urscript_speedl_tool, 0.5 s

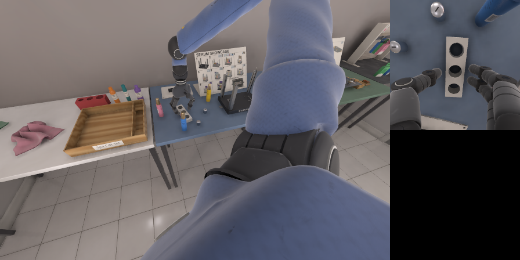R -76 544 659, 0 100 -1, -88 0 -48, 60, tips 0 -42 177, 15 40 178, -15 40 178. Base. Head -47 48. Camera 593, 0 75 66, 100 0 0

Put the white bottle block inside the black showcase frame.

speedl(in_tool([0.000, 0.000, 0.041, 0.00, 0.00, 0.00]), a=5)
rq_move(175)
set_thumb([0.000, 0.013, -0.001])
set_index([0.000, -0.011, 0.000])
set_middle([0.000, -0.009, 0.000])
set_base([0.000, 0.000, 0.000])
set_head([0.00, 0.00])
